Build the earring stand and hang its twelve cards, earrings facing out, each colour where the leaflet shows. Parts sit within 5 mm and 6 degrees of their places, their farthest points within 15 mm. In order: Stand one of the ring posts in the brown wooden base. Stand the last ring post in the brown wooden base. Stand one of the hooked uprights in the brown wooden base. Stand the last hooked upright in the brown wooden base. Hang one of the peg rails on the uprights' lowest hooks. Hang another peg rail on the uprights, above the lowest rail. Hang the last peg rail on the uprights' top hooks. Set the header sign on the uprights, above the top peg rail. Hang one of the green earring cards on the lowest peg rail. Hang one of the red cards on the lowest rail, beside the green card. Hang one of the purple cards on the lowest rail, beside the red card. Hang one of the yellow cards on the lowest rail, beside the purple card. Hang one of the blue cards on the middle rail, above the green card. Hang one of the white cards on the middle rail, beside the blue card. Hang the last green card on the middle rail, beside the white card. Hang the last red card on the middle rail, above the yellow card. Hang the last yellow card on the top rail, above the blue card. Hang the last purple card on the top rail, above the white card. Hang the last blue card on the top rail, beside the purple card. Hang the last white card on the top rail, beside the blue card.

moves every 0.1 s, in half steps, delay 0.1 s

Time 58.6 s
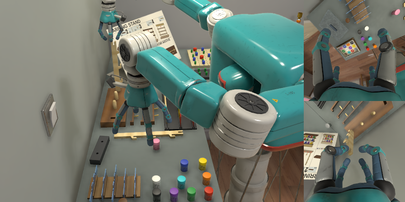C532 R451626579499600502401499489038t500474623i524500623m500526623r475500623e522580598 L491622410500600500471500596126t500573623i573500623m500427623r427500623e538582357

R493570446503466505500
R502588463503468505500
R507594476501470506500
R511598485501470504500e503520505
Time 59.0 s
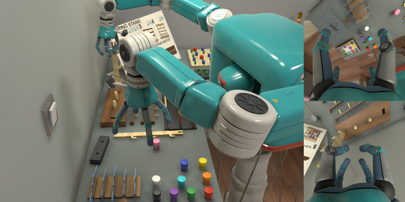C532 R449640568494600503406496465038t500474624i526500623m500526623r475500623e518585596 L491622410500600500471499596126t500573623i573500623m500427623r427500623e538582357

R515598493501472504500
R516598497501474506500
R516598497501474504500
R514594497499474504500
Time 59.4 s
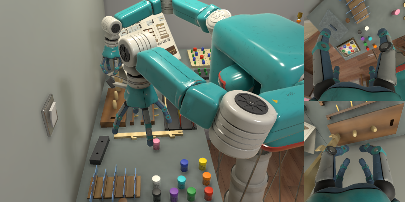C532 R451662565490599503416493446038t500474624i526500623m500526623r475500623e519590597 L491622410500600501471499596126t500573623i573500623m500427623r427500623e538582357

R512586498499476506500
R510568498501480504500
R506546499500486502500
R504522499500492502500
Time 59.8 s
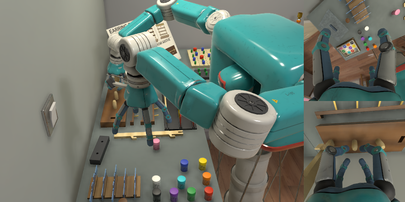C532 R454681565487599501427491432038t500474624i526500623m500526623r475500623e518598597 L491622410500600500471499596126t500573623i573500623m500427623r427500623e538582357

R502506502
R502498502
hold
R500498500t500505500i496500500m500495500r505500500
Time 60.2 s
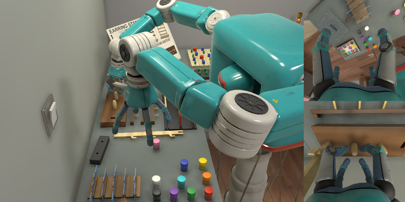C532 R454684565486599501430491429038t500474624i526500623m500526623r475500623e518599597 L491622410500600500471499596126t500573623i573500623m500427623r427500623e538582357

R500510502498502500500t500506500m500494500
R498522502t500506500i495500500r506500500
R500528500t500506500i495500500m500494500r506500500
R500524500t500506500i495500500m500494500r506500500
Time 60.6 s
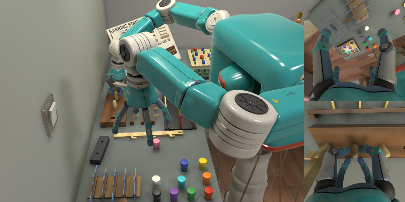C532 R453687565486599500429490430027t500480624i522500623m500521623r480500623e518601597 L491622410500600500471499596126t500573623i573500623m500427623r427500623e538582357

R500514502t500506500i495500500m500494500r506500500
Rt500506500i495500500m500494500r506500500
R502498500t500506500i495500500m500494500r506500500
Rt500503499i495500500m500499499r506500499
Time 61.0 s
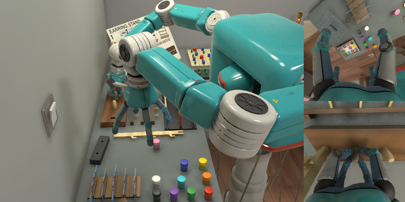C532 R453690565486599500429490430015t500487624i516500623m500516624r486500624e517603596 L491622410500600500471499596126t500573623i573500623m500427623r427500623e538582357

Rt500500499i497500500r501500499
Rt500511494i486500493m500483491r515500492
Rt500521487i474500482m500470481r527500481
Rt500524485i470500478m500467477r531500477
R502496500t500519488i476500483m500472482r526500482
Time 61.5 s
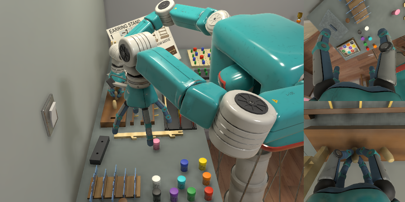C532 R453690565486599500429490430012t500489623i514500623m500514623r488500623e517603596 L491622410500600500471499596126t500573623i573500623m500427623r427500623e538582357

Rt500518489i476500484r525500483
Ri475500483
Rt500519488m500471481r526500482
Ri474500482
R500494498t500520487i473500481m500470480r527500481
Rm500470479r527500480
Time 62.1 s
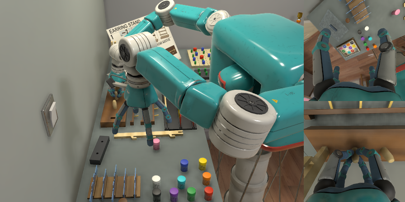C532 R454691565486599500429490430011t500489623i514500623m500514623r489500623e517603596 L491622410500600500471500596126t500573623i573500623m500427623r427500623e538582357

Ri472500480m500469479r528500480
Rt500522485i471500478m500468476r530500477
Rt500524483i468500474m500465473r532500474
R502500500
R502512500
R502520500
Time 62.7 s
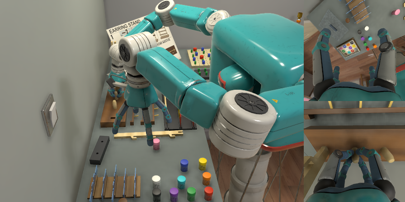C532 R453691565486599500429490430011t500489623i514500622m500514623r489500623e517603596 L491622410500600500471499596126t500573623i573500623m500427623r427500623e538582357

R502524500
R502530500i468500475m500465472r533500473
R502532500
R502534500
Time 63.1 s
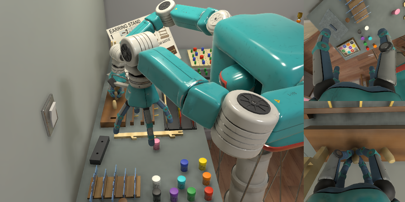C532 R453691565485599500429489430011t500490622i513500622m500514623r489500622e517604596 L492622410499600501471499596126t500573623i573500623m500427623r427500623e538582357

R502536500
hold
R502538498
hold
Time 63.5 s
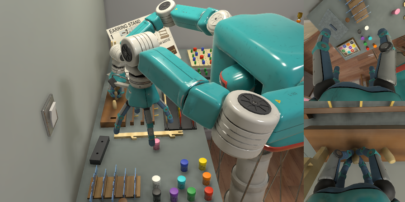C532 R453691565485599500429489430010t500490622i514500621m500514623r490500622e516604596 L492622410499600501471499596126t500573623i573500623m500427623r427500623e538582357

hold
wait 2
R502526500500500498500t500513492i482500490m500480489r518500489
R502516500500502500500t500500499i499500500m500499500r501500500
R500512500t500499500i501500500m500501500r499500500
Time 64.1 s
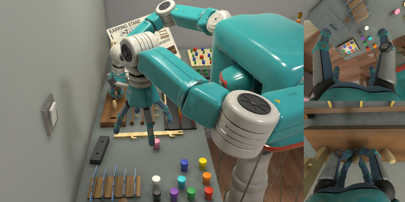C532 R453691565484599500429489430011t500489623i514500622m500514623r489500622e517604596 L491622410500600501471499596126t500573623i573500623m500427623r427500623e538582357

R502504500t500498500i502500500m500502500r498500500
R502480500t500497500i502500500m500503500r497500500
R502456502t500492500i507500500m500507500r492500500
R502448502t500491500i508500501r491500500
